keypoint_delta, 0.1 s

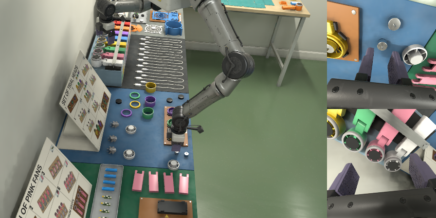R -230 935 1690, -5 100 6, 67 7 -74, 94. L 157 1132 1107, 0 100 0, -1 0 -100, 29. Base. Camera 1182, 6 64 77, 100 -9 0

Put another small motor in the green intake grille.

R500500500 L500512500500500515500500485 B500500500
